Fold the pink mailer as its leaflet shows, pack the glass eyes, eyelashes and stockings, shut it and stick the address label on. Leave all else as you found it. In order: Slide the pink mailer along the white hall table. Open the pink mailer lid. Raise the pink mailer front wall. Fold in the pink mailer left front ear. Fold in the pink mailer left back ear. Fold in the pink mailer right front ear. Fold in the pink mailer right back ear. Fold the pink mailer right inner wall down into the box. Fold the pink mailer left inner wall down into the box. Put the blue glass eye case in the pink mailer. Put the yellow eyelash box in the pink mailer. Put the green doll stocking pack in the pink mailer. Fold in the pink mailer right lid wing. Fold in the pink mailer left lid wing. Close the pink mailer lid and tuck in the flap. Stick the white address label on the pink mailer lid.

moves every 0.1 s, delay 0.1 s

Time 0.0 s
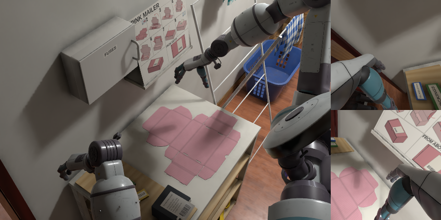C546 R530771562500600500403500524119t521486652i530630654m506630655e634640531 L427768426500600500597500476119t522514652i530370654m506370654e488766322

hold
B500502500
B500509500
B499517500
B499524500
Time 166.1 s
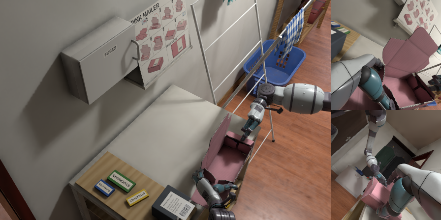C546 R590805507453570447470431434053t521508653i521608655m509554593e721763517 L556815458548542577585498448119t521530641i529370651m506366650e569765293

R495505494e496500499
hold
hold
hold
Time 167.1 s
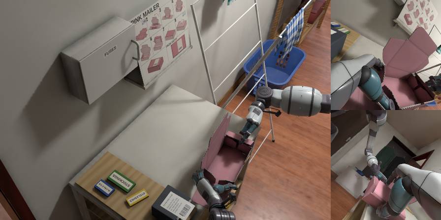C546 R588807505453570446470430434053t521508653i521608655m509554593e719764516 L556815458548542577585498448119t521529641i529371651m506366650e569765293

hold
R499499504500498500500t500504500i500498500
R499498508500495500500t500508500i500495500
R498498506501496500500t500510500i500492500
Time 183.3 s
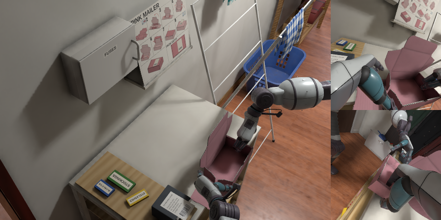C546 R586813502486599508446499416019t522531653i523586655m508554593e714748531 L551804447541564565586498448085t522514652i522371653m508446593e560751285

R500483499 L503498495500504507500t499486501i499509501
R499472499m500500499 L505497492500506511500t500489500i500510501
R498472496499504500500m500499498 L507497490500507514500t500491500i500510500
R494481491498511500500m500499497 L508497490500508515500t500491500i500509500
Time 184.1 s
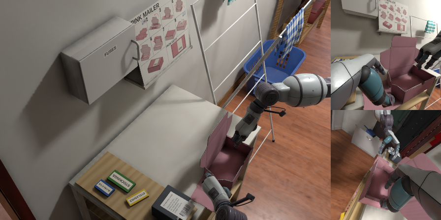C546 R582800496489599508426497432019t522531653i523586655m508554593e715747531 L555802441527576558571525434047t521487654i521394655m508446593e562746278

R486502480496530501500 L508497489500508515500t500492500i500511500
R488509484497531501500 L508497489500508515500t500491500i501511500
R493517490497531500500 L507498490499509516500t500491500i501511500
R497523495498531500500 L507499491498509516500t500490500i501511500
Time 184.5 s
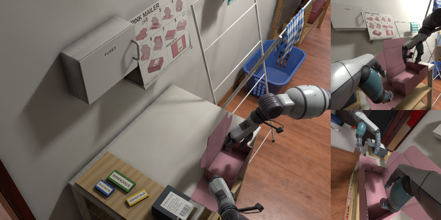C546 R576801488492600505404494472019t522531653i523586655m508554593e714758523 L558800436515582555554540426030t521477654i522408655m508446593e563743273

R499528498498529500500 L506499491498509515500t500490500i501506500e493485495
R500530499499526499500 L506500491497509515500t500494500i501506500e491484496
R500528500500520499500 L505501492496509515500t500495500i500505500e491485498
R500524500501511500500 L505502492495509514500t500498499i500504499e491486499
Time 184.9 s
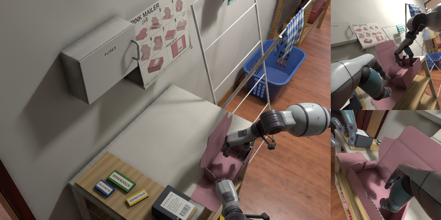C546 R575812487495600502401494514019t522531653i523586655m508554593e715772508 L560800431502586551533548419014t521466654i523418655m508446593e561737271

R501519500501504500500 L505502493495509514500t501489497i502510497m500500497e490486501
R501517499 L505504493494509514500t500498499i500502499m500499500e489486502
R501515500 L504504494493509514500t500493499i500506499m500500498
Rt501505500i501494499m500500498 L503505495493508514500t500490498i501509498m500500496
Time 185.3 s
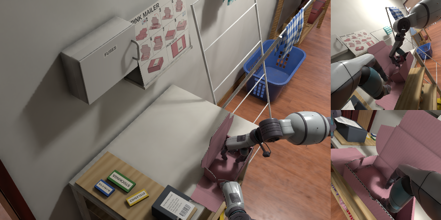C546 R574818487495600503403494524019t521531652i523585655m508554593e715776503 L562801428488588545511546412002t522459652i524426653m508446591e557731271

Rt501511499i501488498m500499496 L502505496493508514500t501488497i502512497
R501515501t502517497i502482496 L502504496492509514500t500507502i499492502m500500503
Rt502516497m500500496 L502504496492509514500m500500503
Rt502511498i500497499m500500496 L502504496492508513500t499510502m500500503
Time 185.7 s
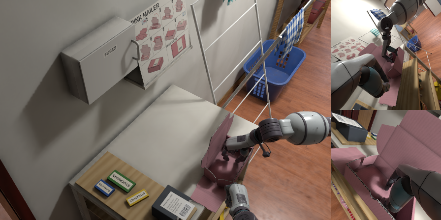C546 R575818486496600502403496524011t520533652i524576653m508554590e714776503 L563803425474589538490537407000t522452651i525432652m508446589e553728273

Rt502506500i499506502m500500496 L501504497492508513500m500500502
Rt501503500i498509503m500500496 L501504497493508514500
Rt501501500i498511503m500500496 L502505496493508514500m500500501
Rt501500500i498511502 L502505496492508514500
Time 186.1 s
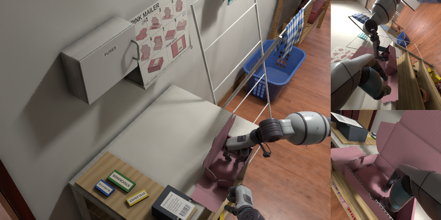C546 R575818486496600502403496524006t521535652i525570651m509554586e714776503 L564804423461586533474524406008t521462653i524422655m508446593e550726276

Rt501500501i499509502m500501499 L501505496492508514500
Rt501500501i499507502m500501502 L502507496492508514500e493500509
Rt501499501i499506502m500500504 L502511496493507514500
Rm500500505 L502516497495504514500
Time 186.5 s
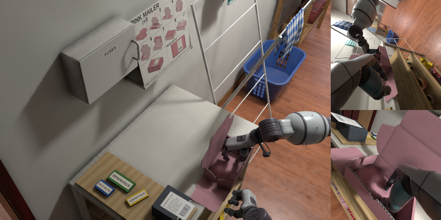C546 R575818486496600502403496524013t520533652i524578653m509555583e714776503 L565807420445578529458504410008t521462653i524422655m508446593e548726279

Ri499505501m500500504 L502519497497501512500
Rm500500503 L500517499499499509500
Rt501499501m500500503 L500513501500498505500
L499506501
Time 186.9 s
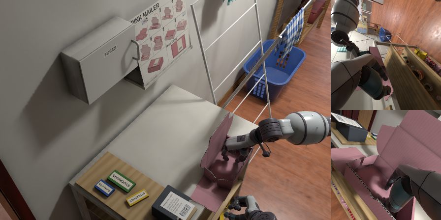C546 R575818486496600502403496524014t520533652i523581654m509554588e714777503 L566814418433569527455491411008t521462653i524422655m508446593e549733281

hold
Rm500500501
hold
Rm500500501
hold
L499501502
hold
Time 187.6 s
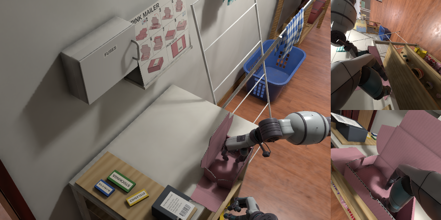C546 R575818486496600502403496524015t521532653i523581654m509554591e714776503 L566815418431568526456491410008t521462653i524422655m508446593e550734282

L498500502
hold
hold
L499511501500500501500
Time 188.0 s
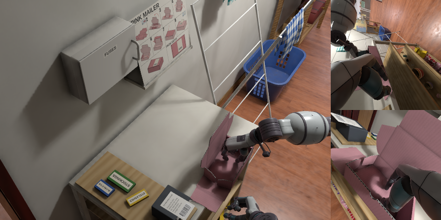C546 R575818486496600502403496524015t521532653i523581654m509554591e714776503 L565815418431568526456491410008t521462653i524422655m508446593e550734282

L498521502501500503500
L496529502501499504500
L494530503501498505500e507518507
L490523507
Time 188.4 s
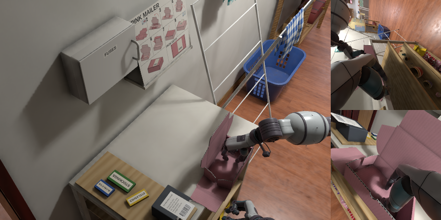C546 R575818486496600502403496524015t521532653i523582654m509554591e714776503 L564824419428564526458490410008t521462653i524422655m508446593e552739283

L484513511500500502500
L479505514
L478500514
L484491511
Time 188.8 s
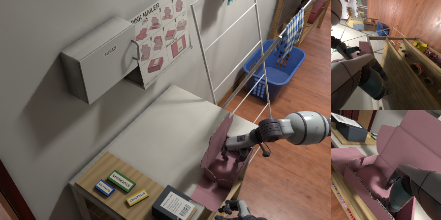C546 R575818486496600502403496524015t521532653i523582654m509554591e714776503 L557828423426562526459489410008t521462653i524422655m508446593e552743287

L492482507
L497474505500500499500
L499470506
L502469509499500498500e489487505
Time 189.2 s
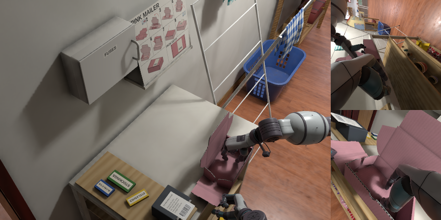C546 R575818486496600502403496524016t521532653i523583655m509554591e714776503 L555821426426562527458489410008t521462653i524422655m508446593e549740288

Rt501498501i500501500m500500502 L505469512i499499500e487490510
Rt501497501 L507470516499500498500e489495513
Ri500501500 L510474519499500497500e490500516
Rt502496501 L511476522e491503521
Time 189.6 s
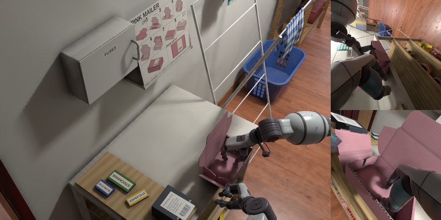C546 R574818487496600502403496524016t521533652i523585655m509554593e714777503 L558807431428564526458489410008t521462653i524422655m508446593e545736291

L512482523500500498500
Rt502496502 L512486522
Rt502495502 L510491519i499498501
L505496512
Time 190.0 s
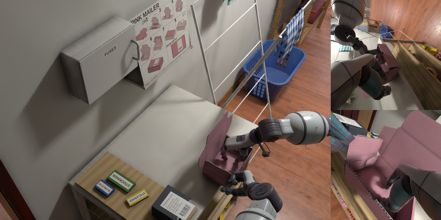C546 R574818487496600503403496524016t521533653i523585655m509554593e714776503 L563799440429566526457490410007t521462653i523423654m508446593e541738300

hold
Rt502494502
Li499498500
Rt502493502 L498501502
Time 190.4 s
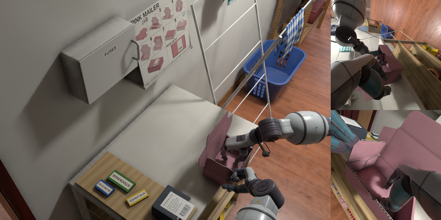C546 R574818487496600503403496524016t521533653i523585655m509554593e714776503 L564798441429566526457490410008t521462653i523422655m508446593e541740303

L500498508500501499500
L502495515499502498500
Rt502492502 L504495520499503495500
L506498523499504492500
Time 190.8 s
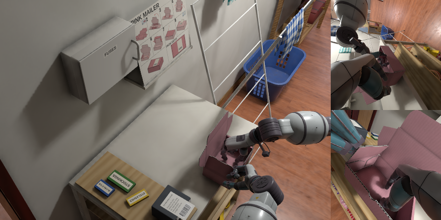C546 R574818487496600503403496524017t521532653i523585655m509554593e714776503 L565797445431567528455490411008t521462653i523422655m508446593e540740306

L503501519497505487500
Rt502492501 L498503515496505482500
L492504510496506478500i499497500e482468504
Ri499501500 L489505507497507476500e481463501
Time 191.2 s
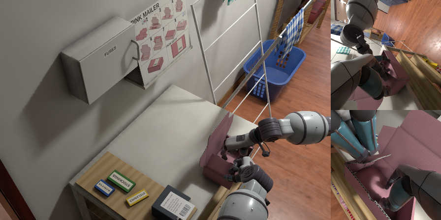C546 R574818487496600503403495524017t521532653i523585655m509554593e714776503 L567798452449581529447497415007t521462653i523423655m508446593e535736312

Rt502491501 L487504505499506478500e484465501
Rt503491501 L489504504501504483500
Rt503491502 L491504504501503487500i499496501
Rt503491502 L493505503501502489500i499495501
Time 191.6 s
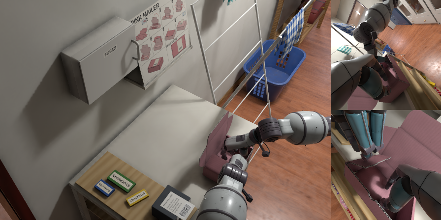C546 R574818487496600503403496524018t521531652i523585655m509554593e714777503 L565799454476592532441512420007t521462653i524423654m508446593e529722312

L493505503502502490500
L492505502502502490500
L491505502502502490500i499496501e494484506
Rt503490502i499501500 L491506503502502491500e499498502
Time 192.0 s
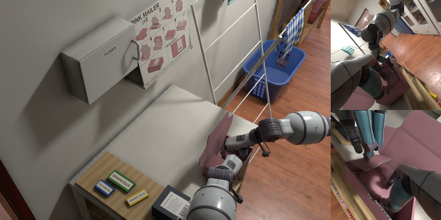C546 R574818487496600503403496524017t521532653i522585655m509554593e714777503 L563800454491593535441523423009t521462653i523420655m508446593e525714314

L492508503503502491500e505513497
L493509503504502491500i499499500e510525492
L493509503504501491500e514532490
L493510503504501491500i499500500e516534490
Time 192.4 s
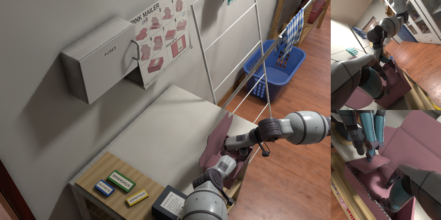C546 R574818487496600503403496524018t522531653i522585655m509554593e714776503 L561802456503592540442534426009t521462653i523419655m508446593e527718313

Rt503490503 L493510503505501492500e516533492
L493510503506502491500i499501500e517532494
L494509503505501493500i500502500e514526497
Rt503489502 L496506502502500497500
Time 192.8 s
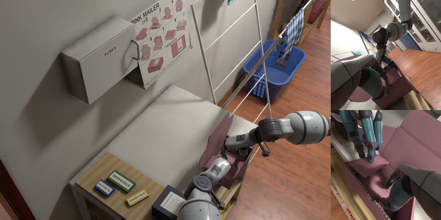C546 R574817487496600503403496524018t522532654i522586655m509554593e714776503 L559805457518586547446549431010t521462653i523419656m508446593e534732310

Rt502489501i500499500 L499505501500500499500i500503499
hold
hold
R503516499 L500505501496499502500i500504499
